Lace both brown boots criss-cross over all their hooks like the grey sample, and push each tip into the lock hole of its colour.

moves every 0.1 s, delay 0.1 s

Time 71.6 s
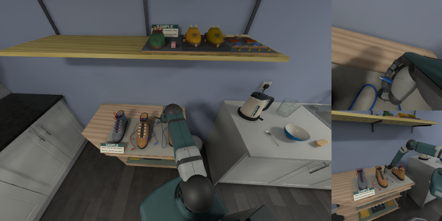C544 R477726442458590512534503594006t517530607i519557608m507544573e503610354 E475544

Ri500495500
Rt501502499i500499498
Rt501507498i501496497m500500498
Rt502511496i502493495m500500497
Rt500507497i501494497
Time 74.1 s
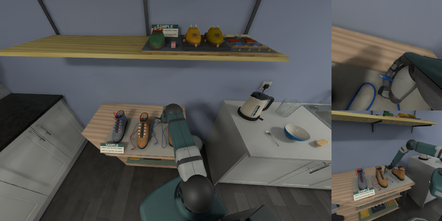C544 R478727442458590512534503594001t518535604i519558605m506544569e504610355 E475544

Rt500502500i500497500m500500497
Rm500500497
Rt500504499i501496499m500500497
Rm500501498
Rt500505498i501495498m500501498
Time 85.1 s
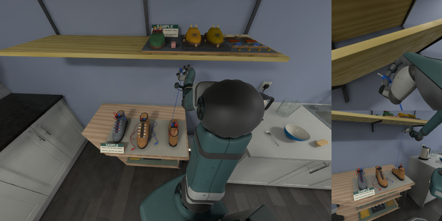C544 R518577410450503587575450544000t518536606i519556607m506545563e521537284 E475544

R558511500502511504500
R557517495498511503500
R556521489495511503500
R552526485492511503500
R548530485489510503500
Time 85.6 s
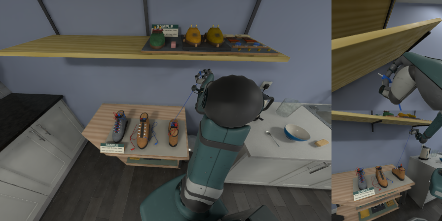C544 R547583409467498594585456529000t518536606i519556607m506545563e525539290 E475544

R541535487486509505500
R536538490484508506500
R529539494482506507500
R523538496481505508500
R518536496481504508500
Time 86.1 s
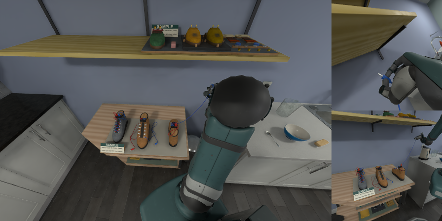C544 R567601404480519596592470525000t518536606i519556607m506545563e528539290 E475544

R514533493482503508500
R510530488482503508500
R506526482482503508500
R501517476482502508500
R496510471482502509500
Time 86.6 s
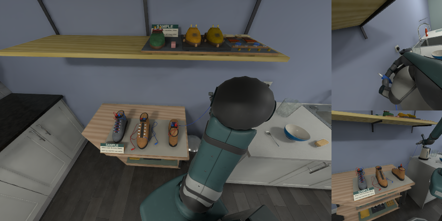C544 R573619399480546587596493526000t518536606i519556607m506545563e528538288 E475544

R492503469482501509500
R488500469482501509500
R485496470482500509500
R481494471482499509500
R474491472481497509500t502514493i504484487
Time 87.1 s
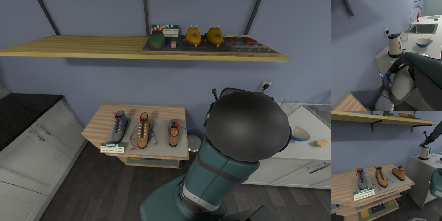C544 R568622383473566570596516522000t518536606i519556607m506545563e520536272 E475544

R468489474482495508500
R460484481484492507500
R454478490486489506500
R455470506490488504500
R461465522494488502500
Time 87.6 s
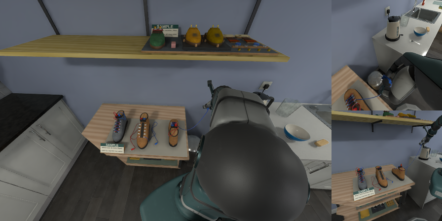C544 R550615370458579545591535524000t518536606i519556607m506545563e515537259 E475544

R469463535500489500500
R473464542505491499500
R473467544510491498500
R469472543513491498500
R462479540515490498500
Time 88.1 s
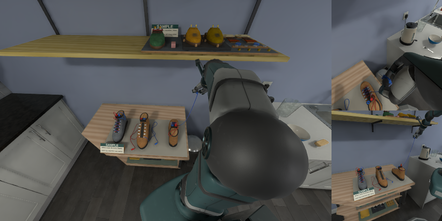C544 R535598386451579538585534541000t518536606i519556607m506545563e519537265 E475544

R455485536517489499500
R449490531516488499500
R446495526514488500500
R443499523512488500500
R442503519509487500500
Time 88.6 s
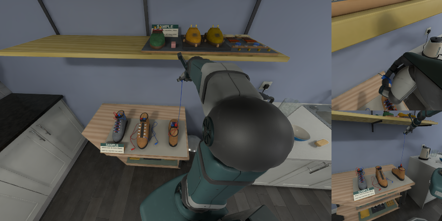C544 R513590403445570546576518563000t518536606i519556607m506545563e520536271 E475544

R441507514506487499500
R441511510503487499500
R441516505501487498500
R443521501499486497500
R447527495499487496500
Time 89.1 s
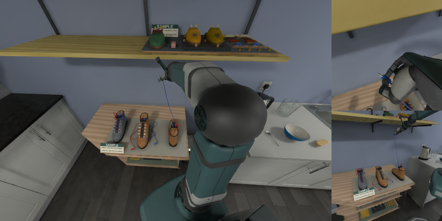C544 R484594410437567538560511580000t518536606i519556607m506545563e518537281 E475544

R451530492499488496500
R460527491499490497500
R470521492499492497500
R483512495t501512495i504485488
Rt501508498i503488491m500501499
